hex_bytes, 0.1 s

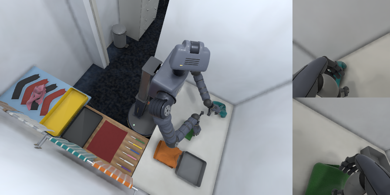R 600 1216 193, -7 100 5, 65 8 -75, 50, tips 15 14 124, 21 79 125, 4 79 125, -13 80 121, -28 82 109. L 828 1198 351, 25 97 -6, -94 26 21, 28, tips 15 -25 125, 21 -69 125, 4 -68 125, -12 -68 122, -27 -71 109. Base. Camera 2085, 11 92 38, 99 -12 0

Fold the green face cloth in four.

7D880C7E380D80171C799800800800800800800800800800800800800800800800800800800800800800B48800800800800800800800800800800800800800800800800800800
